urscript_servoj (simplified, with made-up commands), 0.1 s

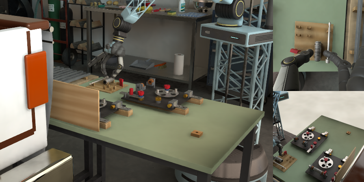R joints -9 57 -40 103 86 39 -17, 771 -217 66, 34 5 -94, 34 -94 7, 31, tips 0 -29 176, 30 125 157, 0 26 178, -30 124 157. Torso joints 572. Base. Camera 1963 1552 674, -59 -75 -32, -79 61 2
servoj([-0.1491, 0.9945, -0.6954, 1.8010, 1.4962, 0.6790, -0.2998])
rq_move(203)
set_thumb([0.000, -0.029, 0.176])
set_index([0.030, 0.125, 0.157])
set_middle([0.000, 0.026, 0.178])
set_ring([-0.030, 0.124, 0.157])
set_torso([0.572])
set_base([0.000, 0.000, 0.0000])

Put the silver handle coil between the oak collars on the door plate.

servoj([-0.1414, 1.0095, -0.6826, 1.7937, 1.5115, 0.6709, -0.3119])
rq_move(202)
set_base([0.000, 0.000, 0.0001])
